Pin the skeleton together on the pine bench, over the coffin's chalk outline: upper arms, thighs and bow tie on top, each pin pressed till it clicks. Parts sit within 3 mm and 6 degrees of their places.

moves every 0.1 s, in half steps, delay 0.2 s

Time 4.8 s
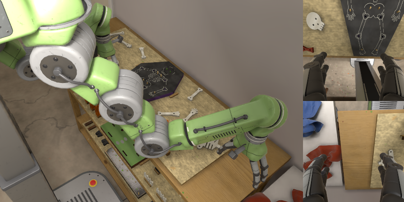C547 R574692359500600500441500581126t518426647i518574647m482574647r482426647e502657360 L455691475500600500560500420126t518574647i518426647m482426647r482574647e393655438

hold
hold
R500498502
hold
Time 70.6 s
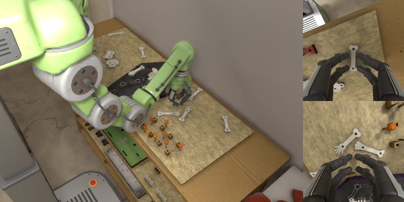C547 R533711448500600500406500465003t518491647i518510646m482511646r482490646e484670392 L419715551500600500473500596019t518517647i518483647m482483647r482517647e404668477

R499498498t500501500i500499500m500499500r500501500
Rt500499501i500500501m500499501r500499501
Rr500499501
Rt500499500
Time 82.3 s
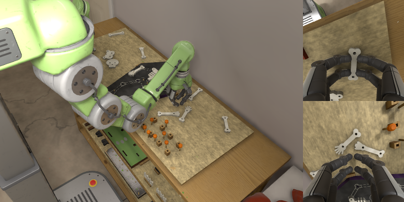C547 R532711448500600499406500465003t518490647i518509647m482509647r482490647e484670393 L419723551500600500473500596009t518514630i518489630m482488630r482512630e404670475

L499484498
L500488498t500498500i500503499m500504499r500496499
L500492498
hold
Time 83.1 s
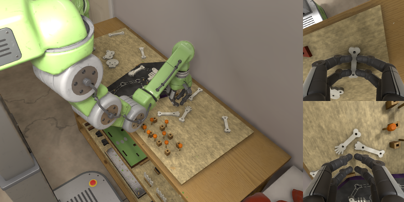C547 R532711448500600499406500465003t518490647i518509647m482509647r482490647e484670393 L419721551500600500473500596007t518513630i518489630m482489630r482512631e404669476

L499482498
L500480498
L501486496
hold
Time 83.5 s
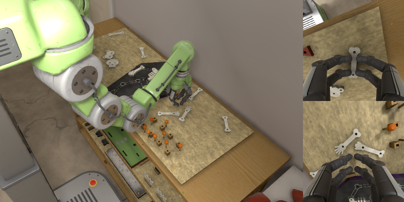C547 R532711448500600499406500465003t518490647i518509647m482509647r482490647e484670393 L419718551500600500473500596007t518513630i518489630m482489630r482512630e404668476

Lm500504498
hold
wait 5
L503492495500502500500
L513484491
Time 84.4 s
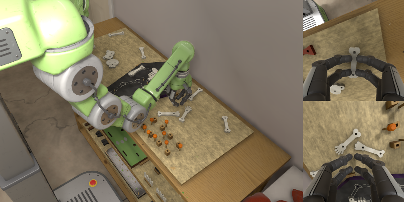C547 R532711448500600499406500465003t518490647i518509647m482510647r482490647e484670393 L419717551500600500473500596007t518513630i518489630m482489630r482512630e404668476

L534478480500506500500
L558476465500510500500
L585480451500514500500
L601484443500518500500
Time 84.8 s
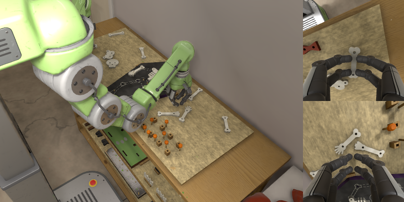C547 R532711448500600499406500465003t518490647i518509647m482509647r482490647e484670393 L428713546500600500478500598007t518513630i518489630m482489630r482512630e406668474

L608488441500520500500
L608488441500520500500t500499500
L608488439499518498500
L608488439499518498500
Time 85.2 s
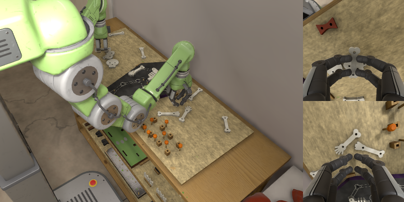C547 R533711448500600499406500465003t518490647i518509647m482509647r482490647e484670393 L450711534499600501492499600007t518513630i518489630m482489630r482512630e413668469

L608488439498518500500
L608488439498520500500
L608488441500518498500
L608490441500518498500
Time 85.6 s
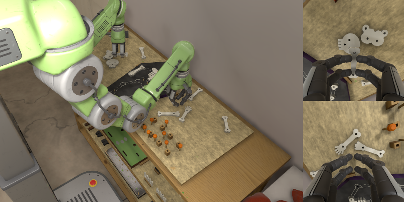C547 R532711448500600499406500465003t518490647i518509647m482510647r482490647e483670393 L470709524499600500504500600007t518512630i518489630m482489630r482512630e421666468

L605492442499518498500
L599494443499518498500
L580504454500514498500
L558514467500510498500
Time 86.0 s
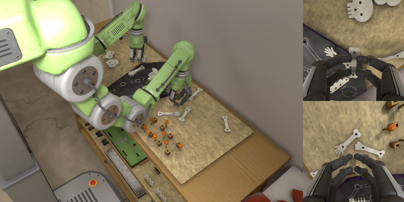C547 R533711448500600499406500465003t518490647i518509647m482509647r482490647e483670392 L494708511499600500518500598007t518512630i518489630m482489630r482512630e432664467

L529520483
L510520492
L500514498500502498500
L498506500
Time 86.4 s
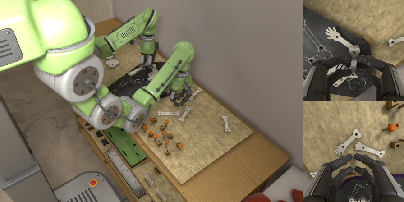C547 R533711448500600499406500465003t518490647i518509647m482509647r482490647e483670392 L500712507500600500521500598007t518512630i518489630m482489630r482512630e437663466

L496502499
hold
hold
hold
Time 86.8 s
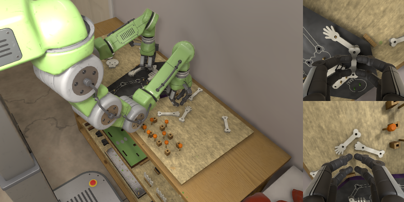C547 R533711448500600499406500465003t518490647i518509647m482509647r482490647e483670392 L500713508500600500522500598007t518512630i518489630m482489630r482512630e436664466

hold
hold
L498498500
hold
L498498500
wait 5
Rt500497501i500503501m500503501r500497501
Rt500484505i500518505m500518505r500482505
Rt500465506i500531506m500530506r500470506 Lm500504497
Rt500448500i500552500m500552500r500448500
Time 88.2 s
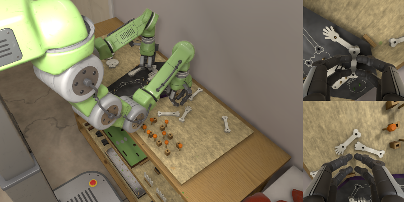C547 R533711448500600499406500465013t518485649i518514649m482515649r482485649e483670392 L500713508500600500522500598007t518512630i518489630m482489630r482512630e436664466

Rt500460497i500540498m500540498r500460498
Rt500476495 Lm500504498
Rt500488496i500517495m500517495r500483495
Rt500493498
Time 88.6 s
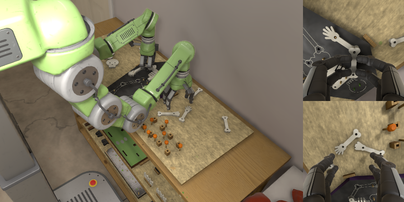C547 R533711448500600499406500465109t518436650i518561651m482561651r482439651e483670392 L500713508500600500522500598007t518513630i518489630m482489630r482512630e436664466

Rt500496499
Rt500498500
Rt500498500
R499494498t500510500i500495500m500495500r500505500 Li500502499
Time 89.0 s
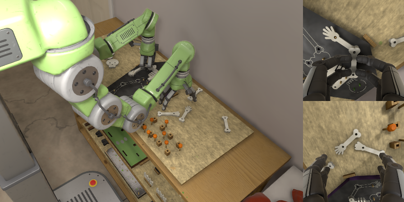C547 R533711448500600499406500465126t518427647i518573647m482573647r482427647e483670392 L500713508500600500522500598007t518513630i518489630m482489630r482512630e436664466

R499486498t500513500i500489500m500489500r500511500 L499500498m500503498
R498480500i500489500m500489500r500512500 L499504498r500496497
R498478500t500507499i500489499m500489499r500511499 L499508498
R498478500t500505500i500489500m500489500r500511500 L498508500r500496498
